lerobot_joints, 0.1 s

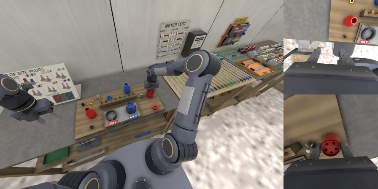R joints 11 34 9 94 -31 55 30, 495 -267 69, 0 0 -100, -26 -97 0, 58. L joints -17 0 -22 101 -20 78 0, 368 318 249, 0 0 -100, 0 -100 0, 63. Torso joints 530. Base. Camera 44 -26 678, 58 -21 -78, -34 -94 0
{"right_j1.pos": 11.1, "right_j2.pos": 34.1, "right_j3.pos": 8.7, "right_j4.pos": 93.9, "right_j5.pos": -31.0, "right_j6.pos": 55.1, "right_j7.pos": 29.6, "right_grip.pos": 53, "left_j1.pos": -17.3, "left_j2.pos": 0.0, "left_j3.pos": -21.6, "left_j4.pos": 101.4, "left_j5.pos": -20.5, "left_j6.pos": 77.6, "left_j7.pos": 0.1, "left_grip.pos": 58, "t1.pos": 530.5, "forward.pos": 0.0, "left.pos": 0.0, "turn_left.pos": 0.0}

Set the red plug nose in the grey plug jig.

{"right_j1.pos": 10.8, "right_j2.pos": 33.0, "right_j3.pos": 9.5, "right_j4.pos": 93.6, "right_j5.pos": -30.7, "right_j6.pos": 56.9, "right_j7.pos": 27.7, "right_grip.pos": 44, "left_j1.pos": -17.3, "left_j2.pos": 0.0, "left_j3.pos": -21.6, "left_j4.pos": 101.4, "left_j5.pos": -20.5, "left_j6.pos": 77.5, "left_j7.pos": 0.1, "left_grip.pos": 57, "t1.pos": 530.6, "forward.pos": -0.1, "left.pos": -0.1, "turn_left.pos": 0.0}
